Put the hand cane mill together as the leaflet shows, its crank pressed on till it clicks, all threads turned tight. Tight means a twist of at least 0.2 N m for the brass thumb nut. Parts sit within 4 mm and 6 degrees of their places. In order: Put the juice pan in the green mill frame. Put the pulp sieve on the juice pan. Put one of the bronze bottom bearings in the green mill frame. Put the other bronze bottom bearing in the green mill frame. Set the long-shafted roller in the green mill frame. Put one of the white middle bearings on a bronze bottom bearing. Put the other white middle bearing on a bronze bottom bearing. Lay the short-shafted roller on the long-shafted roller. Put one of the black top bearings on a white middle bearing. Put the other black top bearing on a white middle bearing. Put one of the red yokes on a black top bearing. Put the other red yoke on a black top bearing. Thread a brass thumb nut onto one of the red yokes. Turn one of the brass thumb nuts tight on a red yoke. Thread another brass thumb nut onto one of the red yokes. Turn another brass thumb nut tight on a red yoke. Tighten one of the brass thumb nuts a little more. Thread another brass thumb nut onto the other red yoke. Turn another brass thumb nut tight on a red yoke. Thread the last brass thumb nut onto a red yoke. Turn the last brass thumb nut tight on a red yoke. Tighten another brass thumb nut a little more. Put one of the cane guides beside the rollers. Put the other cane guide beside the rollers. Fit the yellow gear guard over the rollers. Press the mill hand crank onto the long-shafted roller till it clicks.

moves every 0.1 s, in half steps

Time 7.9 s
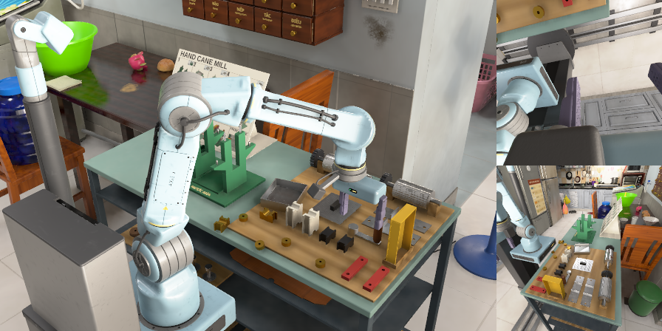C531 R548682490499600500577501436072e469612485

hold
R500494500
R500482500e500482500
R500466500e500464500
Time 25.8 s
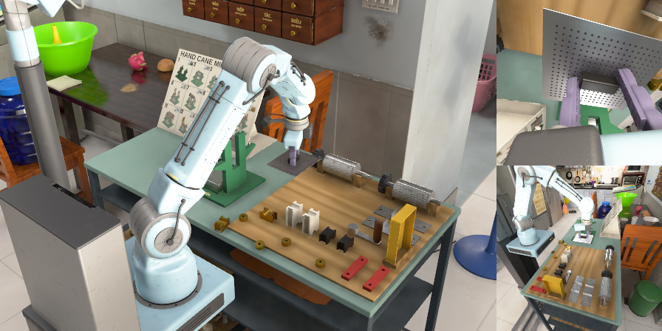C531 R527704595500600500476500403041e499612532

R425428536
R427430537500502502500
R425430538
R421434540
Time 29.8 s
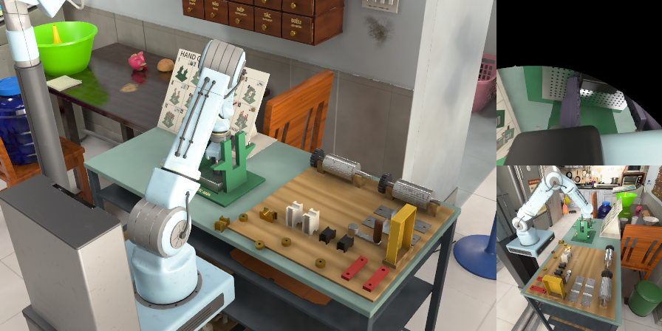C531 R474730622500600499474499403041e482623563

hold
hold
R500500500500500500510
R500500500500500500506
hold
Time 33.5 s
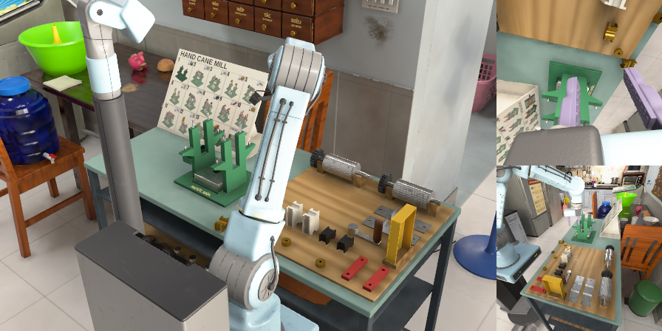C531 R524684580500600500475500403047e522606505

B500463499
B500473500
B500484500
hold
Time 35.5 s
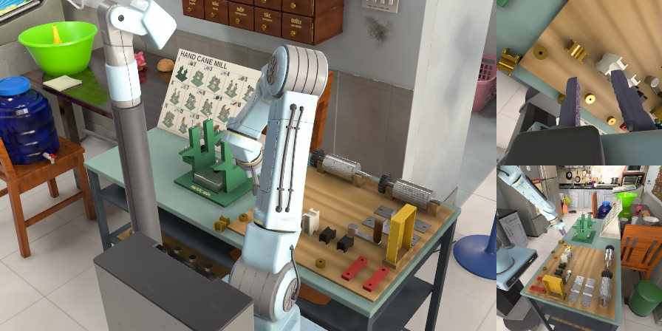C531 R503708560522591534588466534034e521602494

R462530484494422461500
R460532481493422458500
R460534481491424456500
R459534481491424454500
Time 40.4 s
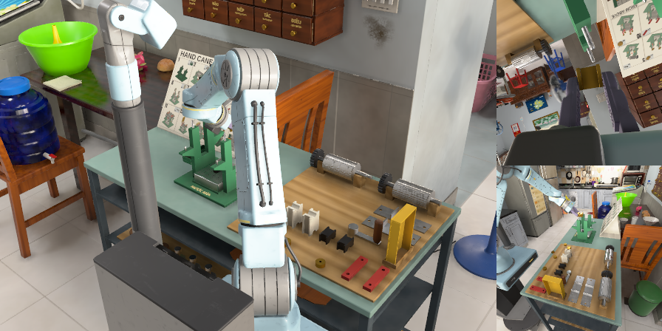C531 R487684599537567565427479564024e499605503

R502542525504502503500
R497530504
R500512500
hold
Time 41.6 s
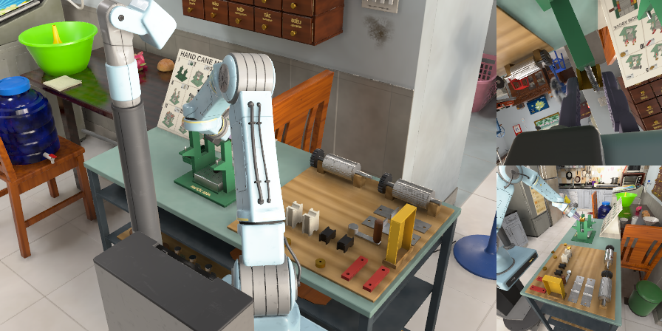C531 R486693602538566565427479565024e498611510

R498504502491500490500
R498506502488500486500
R498508502486500484500
R498504500490500488500
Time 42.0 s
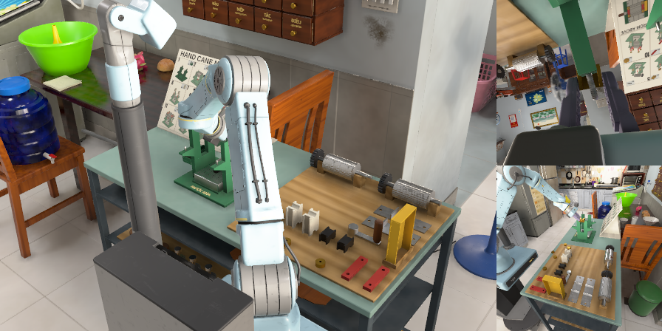C531 R485695602545568558425492566024e495613513

hold
R500500500
hold
hold
R500508500495500493500
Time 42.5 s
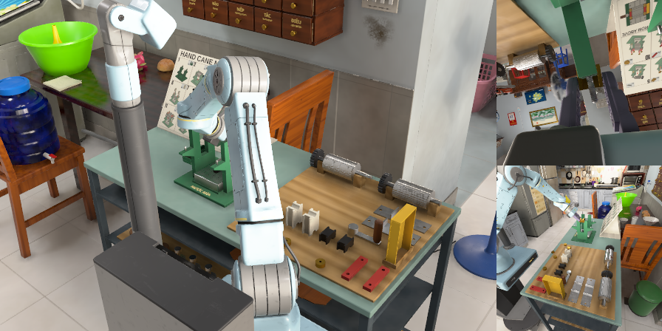C531 R485695602545568558425494566024e494613514

R500522500492500489500
R500544500493500491500
R500562500
R500568500
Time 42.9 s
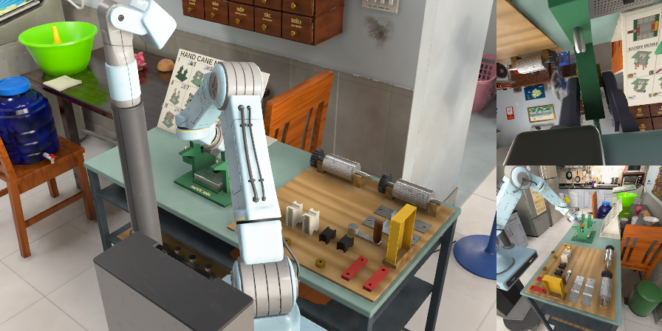C531 R485706602549568555425501566024e492618518

R500566500
R500550500
R498532500
R500514500
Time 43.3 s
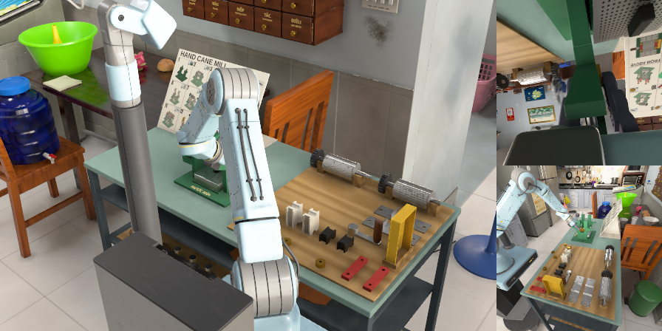C531 R485715602549568555425501566024e490623523

hold
hold
R500500500498500500511
hold
hold
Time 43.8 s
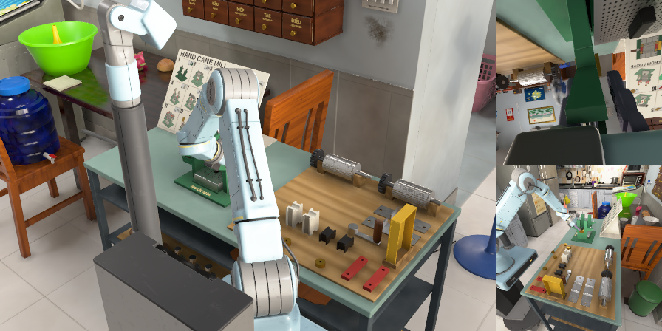C531 R485715602549568554425501566030e490623524

hold
R498498498
R490484486
R480468472
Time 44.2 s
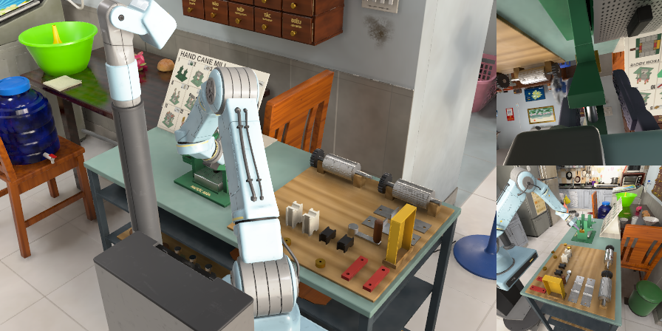C531 R485714601549568554425501566036e490622523

R472444463501504506500
R470428461502512514500
R482412471501526531500
R501410480501538543500
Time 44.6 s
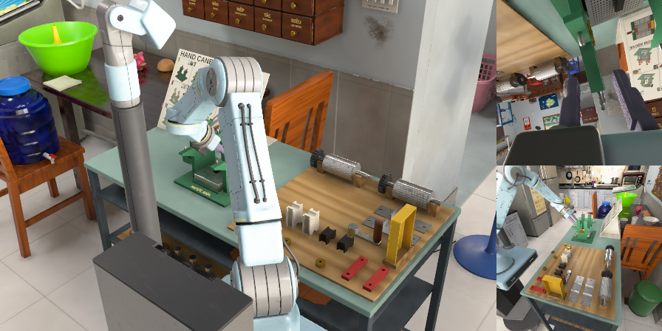C531 R479699593546573551432492573036e491613513

R527422474498546548500
R541444458496548548500
R549494449497548544500
R553544446495552542500
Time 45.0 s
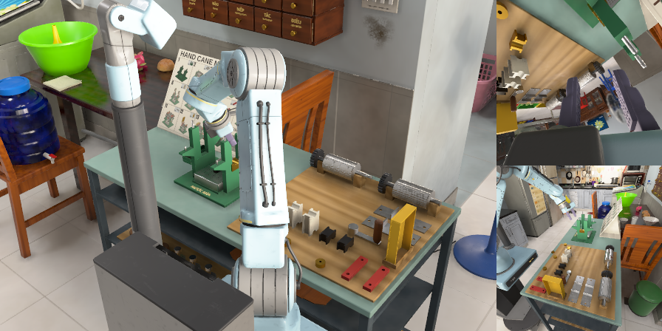C531 R488690583531589534473474593036e502605503

R549574449492552539500
R547584451488554537500
R540588454486556534500e549518524
R537588459485556532500
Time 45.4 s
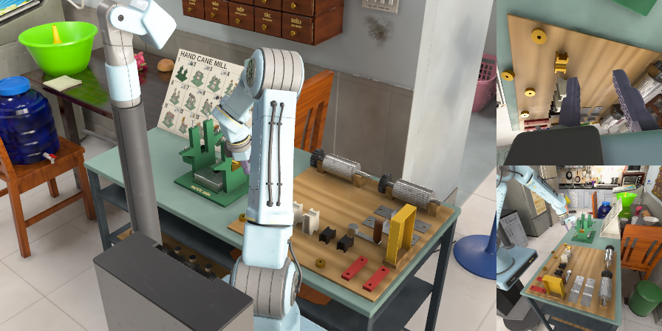C531 R497708573516597517519480596036e512607505

R537590461483556530500
R532586463484554526500
R526574468485546520500
R520552477488534514500
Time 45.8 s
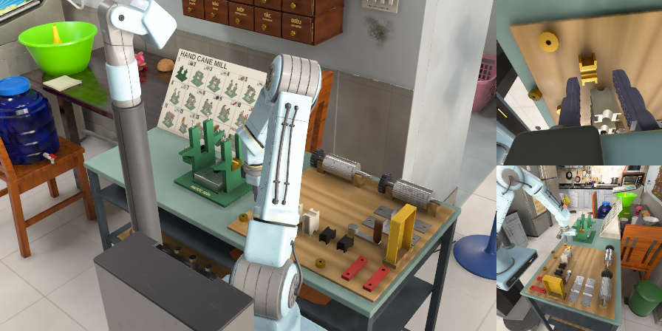C531 R503725565503600501555497583036e521614512

R510530487492520509500
hold
hold
R500498500
R500502500
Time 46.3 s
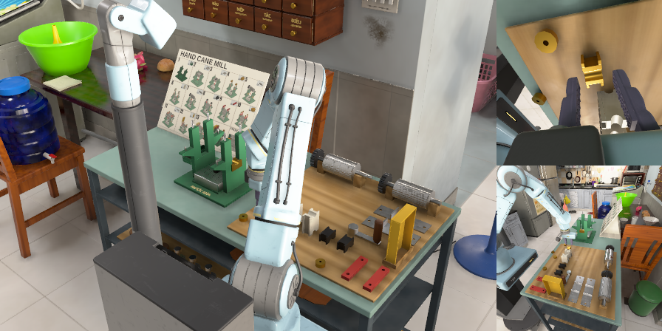C531 R504728564500600499560500580036e524616514

R500520500
R502538502498500500500
R501544504
R500538502
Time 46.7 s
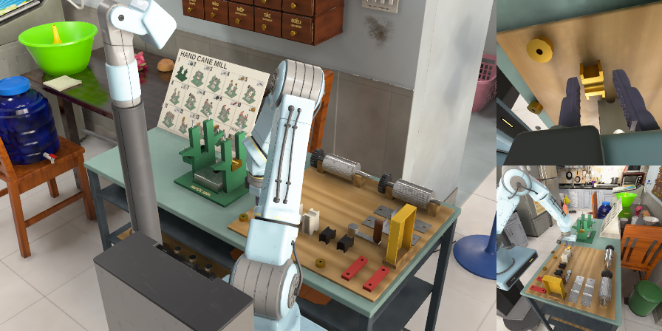C531 R504734565500600498560501580036e523619518

R500528500
R502518502
R502510502
R502502502
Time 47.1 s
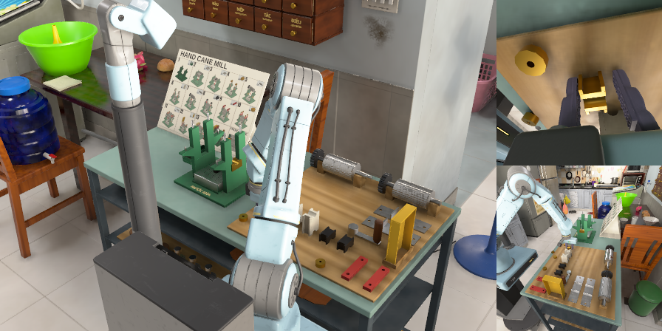C531 R505739565500600498560501580036e523622521

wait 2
R500500500
hold
R500500500500500500464
hold
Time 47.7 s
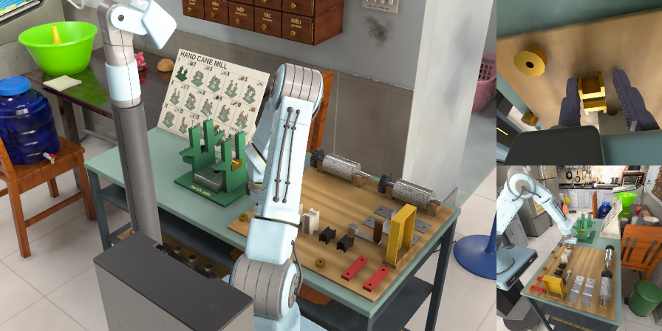C531 R505739565500600499560501580035e523622521

hold
hold
hold
hold
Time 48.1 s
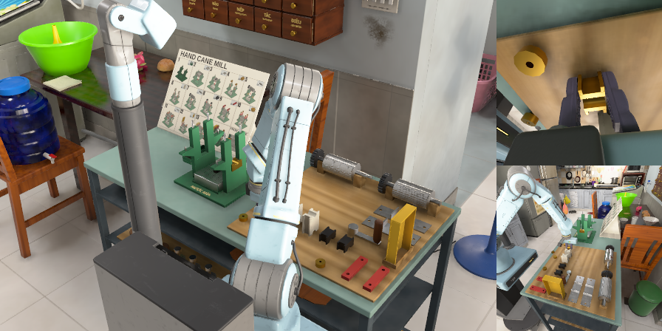C531 R505739565500600499560501580025e523622521

R500498500
R500486500500498500500
R502472502500492500500
R509476510500470500500
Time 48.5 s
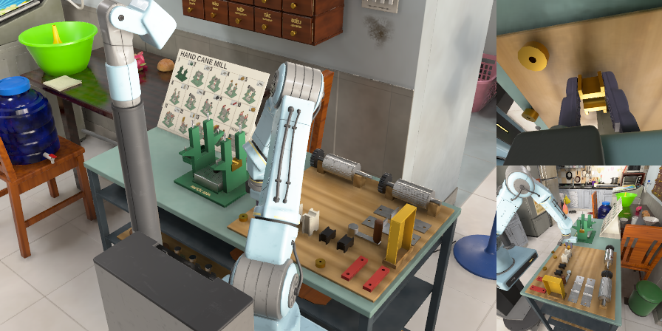C531 R505736565500600499558501582025e524620519

R514488516500450500500
R517494519500440500500
R517494519500438500500
R516494515500448500500
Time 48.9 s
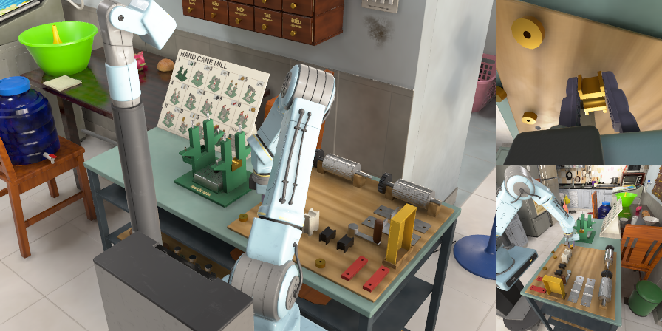C531 R508734569501600498519502598025e530623520

R512496512500462500500
R505498505500480500500
hold
hold
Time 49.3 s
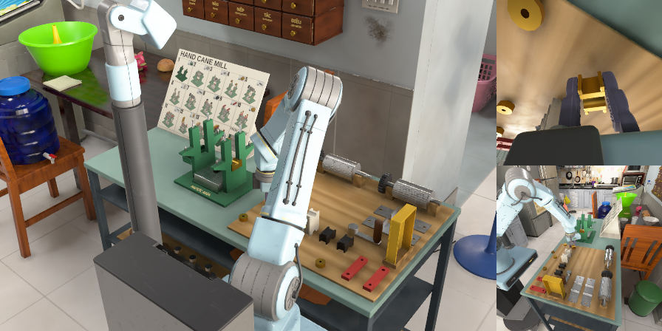C531 R510734571500600498501502600025e533624520

R500510500
R500522500500498500500
R500524500
R500518500
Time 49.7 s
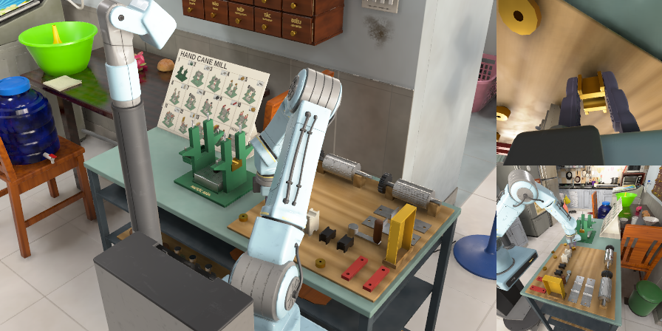C531 R510737571500600498500502600025e533626522

R500512500
R500508500
hold
R500504500500500500500
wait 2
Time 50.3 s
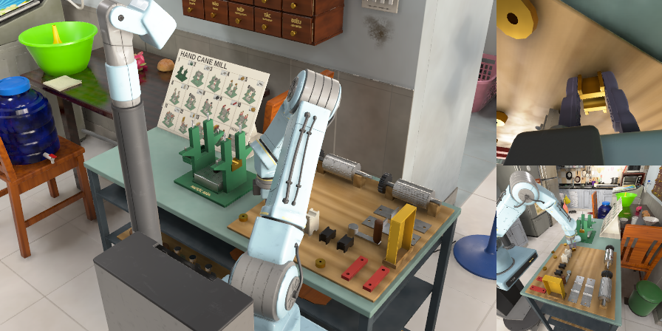C531 R510739571501600499500501600025e533627522

R500504500500500500510
R500504500500500500509
hold
hold
